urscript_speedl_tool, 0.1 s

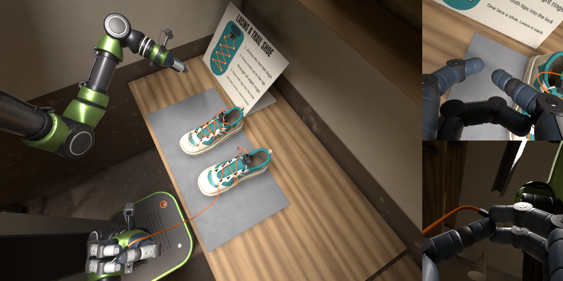R -141 347 -41, 21 -97 -9, -98 -20 -8, 0, tips 0 -6 128, 12 5 131, -12 3 129. L -102 559 546, 56 79 26, 66 -23 -72, 0, tips 0 8 145, 12 -17 147, -12 22 98. Base. Camera 800, 0 91 41, 100 0 0

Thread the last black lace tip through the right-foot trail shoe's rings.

speedl(in_tool([0.159, 0.090, -0.018, -0.05, 0.08, 0.17]), a=5) # right
rq_move(255) # right
set_thumb([0.000, 0.000, 0.000]) # right
set_index([0.000, 0.000, 0.000]) # right
set_middle([0.000, 0.000, 0.000]) # right
speedl(in_tool([0.000, 0.000, 0.000, 0.00, 0.00, 0.00]), a=5) # left
rq_move(255) # left
set_thumb([0.000, 0.000, 0.000]) # left
set_index([0.000, 0.000, 0.000]) # left
set_middle([0.000, 0.000, 0.000]) # left
set_base([0.000, 0.000, 0.00])
